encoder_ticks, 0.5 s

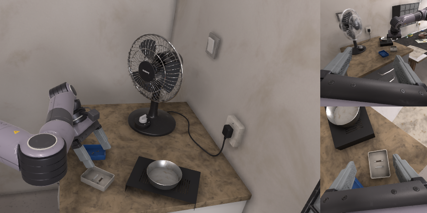R joints 25 93 -27 133 -119 105 123, 311 -488 100, 9 -55 -83, -99 -11 -4, 84. L joints 30 28 -20 143 -107 58 -19, 332 25 270, 28 -96 -7, -92 -25 -31, 94. Torso joints 391. Camera -234 -912 692, 79 35 -50, 47 -87 13
2330,3105,1743,3560,696,3237,3449,84,2394,2363,1817,3671,826,2710,1830,94,391

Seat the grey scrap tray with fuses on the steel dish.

2314,3020,1736,3564,649,3311,3462,84,2394,2364,1817,3671,827,2710,1829,94,391
